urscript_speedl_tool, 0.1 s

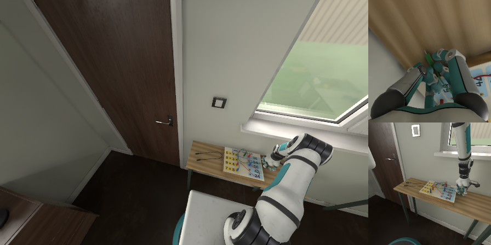R 682 974 417, 17 99 5, -97 16 17, 27, tips 0 27 100, 23 -7 147, 11 15 146, -11 15 147, -23 -8 147. Base. Camera 1017, 0 74 67, 100 0 0

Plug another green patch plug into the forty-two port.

speedl(in_tool([0.005, 0.000, 0.017, 0.00, 0.00, 0.00]), a=5)
rq_move(211)
set_thumb([0.000, 0.000, 0.000])
set_index([0.000, 0.000, 0.000])
set_middle([0.000, 0.000, 0.000])
set_ring([0.000, 0.000, 0.000])
set_little([0.000, 0.000, 0.000])
set_base([0.000, 0.000, 0.00])
